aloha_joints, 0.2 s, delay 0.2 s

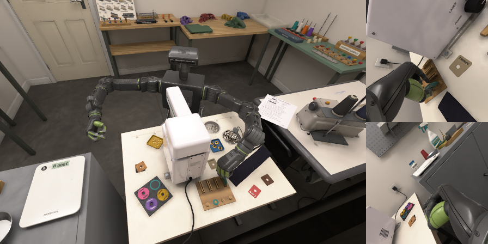R joints 96 74 -85 96 122 -21 55, 584 -284 857, 34 92 -18, 94 -35 0, 0, tips 21 44 80, 17 48 125, 6 44 74, -10 40 66, -22 39 60. L joints 110 42 -86 53 110 -75 -57, 636 311 817, 30 15 -94, -45 89 0, 6, tips 15 -32 124, 16 -62 125, 7 -44 74, -10 -40 66, -22 -39 60. Torso joints 53. Base. Camera 1002 160 1515, -67 -10 -73, -19 98 4
[1.913, 0.737, -1.505, 0.928, 1.921, -1.313, -0.995, 0.07, 0.015, -0.032, 0.124, 0.016, -0.062, 0.125, 0.007, -0.044, 0.074, -0.010, -0.040, 0.066, -0.022, -0.039, 0.060, 1.681, 1.298, -1.489, 1.674, 2.134, -0.374, 0.955, 0.00, 0.021, 0.044, 0.080, 0.017, 0.048, 0.125, 0.006, 0.044, 0.074, -0.010, 0.040, 0.066, -0.022, 0.039, 0.060, 0.053, 0.000, 0.000, 0.000]

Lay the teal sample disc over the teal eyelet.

[1.912, 0.737, -1.504, 0.926, 1.922, -1.314, -0.997, 0.00, 0.015, -0.036, 0.124, 0.016, -0.058, 0.125, 0.006, -0.044, 0.075, -0.010, -0.041, 0.066, -0.021, -0.039, 0.060, 1.681, 1.298, -1.489, 1.675, 2.134, -0.374, 0.955, 0.00, 0.021, 0.044, 0.080, 0.017, 0.048, 0.125, 0.006, 0.043, 0.075, -0.010, 0.040, 0.066, -0.022, 0.039, 0.060, 0.053, 0.000, 0.000, 0.000]
